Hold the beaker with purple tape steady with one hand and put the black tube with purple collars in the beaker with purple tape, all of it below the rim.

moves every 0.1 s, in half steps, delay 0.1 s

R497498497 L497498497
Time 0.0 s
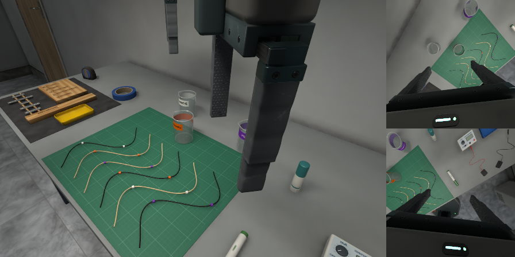C535 R514546305500600500513500401128e492492224 L487546417500600500513500401128e404466436

hold
L496496500
L492496505500498500500
L488496510501496498500
L483496515501494498500
L479496520501494498500
R499498497 L474494524500492500500e480502507
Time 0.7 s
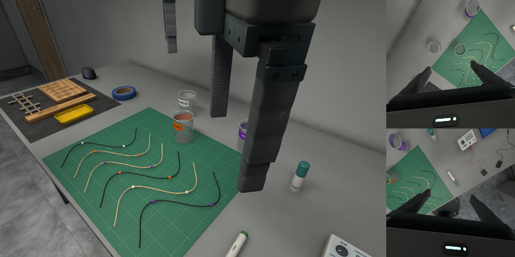C535 R514546305500600500513500401128e492492224 L485545419500600500515500401128e402466437

L470496529500490500500e476502508
L464496531500490500500e470504510
L461498534500488500500e465510514
L456500537500488500500e462512515
L451504537498486499500e457516518
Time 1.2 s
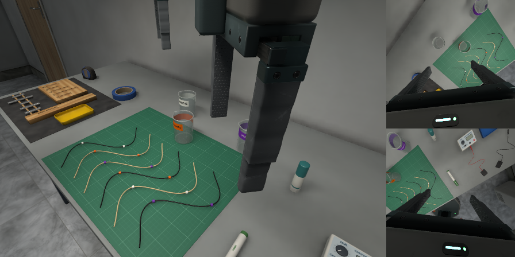C535 R514546305500600500513500401128e492492224 L478545427501600499523499403128e392468441

L450508536498486499500e454520519
L448512534497486501500e454524519
L447516533496486500500e454528519
L444520530496486500500e452534520
L443524525494484500500e449540521
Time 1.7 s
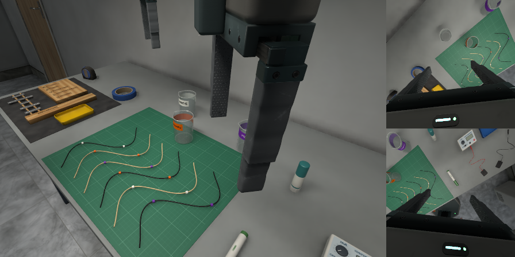C535 R514547305500600500513500401128e492492224 L467548436502600497534496406128e379475446

L445530520493486502500e453544521
L447534514491486501500e458548520
L450540507491488501500
L456544498490490503500
L461548491489492502500
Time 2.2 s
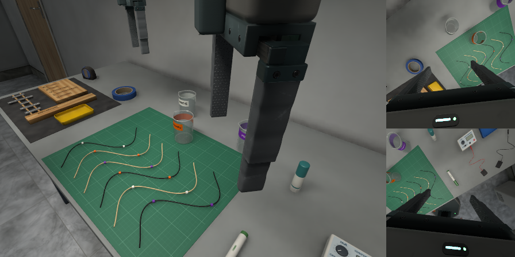C535 R514546305500600500513500401128e492492224 L457555440503600491543491410128e369484450

L465550485489494502500e476568519
L471552476487494501500e480576518
L476552467489496502500e489582517
L483554459489500502500e501584515
L491552451489502502500e508584514
